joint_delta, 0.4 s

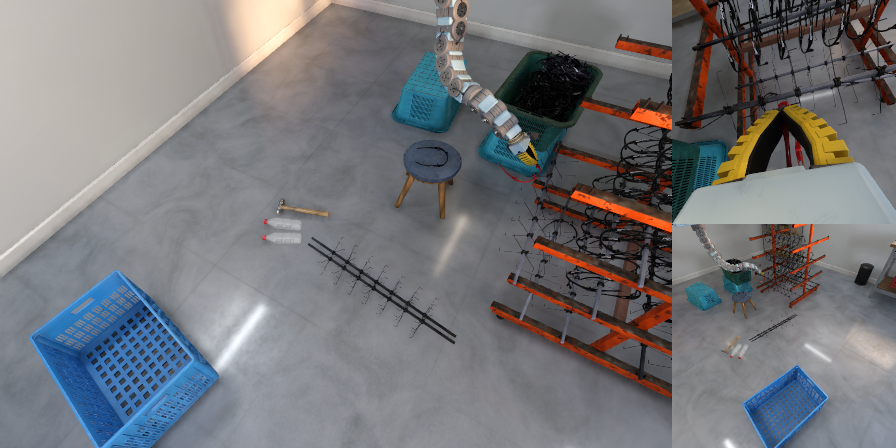R joints 25 7 10 18 50 -18 138, 713 -298 509, 76 2 -64, 2 -100 0, 0. Torso joints 20. Base. Camera 619 -1640 1679, -34 46 -82, 85 52 -6

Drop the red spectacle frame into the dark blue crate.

R512472524533525492556501 T501
